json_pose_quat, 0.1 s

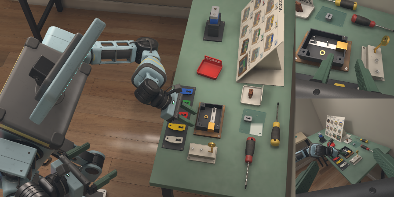R 403 -263 1255, 54 79 -29, 82 -57 -1, 110. L 592 131 925, 78 0 -63, 0 -100 1, 44. Base. Camera 765 -792 2355, -20 55 -81, 97 22 -9
{"right": {"position": [0.403, -0.263, 1.255], "rotation": [0.280, -0.710, -0.372, -0.528], "gripper": 0.110}, "left": {"position": [0.592, 0.131, 0.925], "rotation": [0.003, 0.903, 0.003, 0.430], "gripper": 0.044}, "base": [0.000, 0.000, 0.000]}

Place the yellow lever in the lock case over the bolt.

{"left": {"position": [0.544, 0.125, 0.910], "rotation": [0.002, 0.904, 0.002, 0.427], "gripper": 0.043}}
